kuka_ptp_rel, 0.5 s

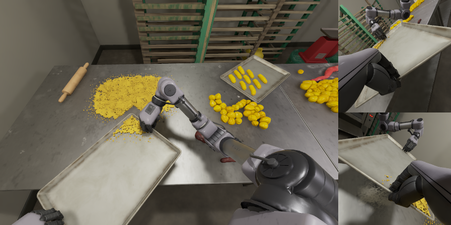R joints 22 25 112 82 -109 -51, 456 -227 152, 0 19 -98, 0 98 19, 2, tips 14 35 125, 21 52 126, 5 52 125, -11 51 123, -28 48 109. L joints 22 26 112 82 -109 -51, 455 228 153, 0 -19 -98, 0 98 -19, 2, tips 15 -36 124, 21 -53 126, 5 -53 125, -11 -52 122, -28 -49 109. Torso joints 481. Base. Head -51 56. Camera 205 -55 732, 35 -43 -83, -78 -63 0

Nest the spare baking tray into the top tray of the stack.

R: PTP_REL {A1 -0.06, A2 0.09, A3 0.05, A4 0.07, A5 0.04, A6 0.01}
R: GRIP(0.0)
L: PTP_REL {A1 -0.07, A2 -0.02, A3 0.07, A4 -0.01, A5 0.02, A6 0.03}
L: GRIP(0.2)
SET_base({forward -93.5, left -70.0, turn_left -3.86})
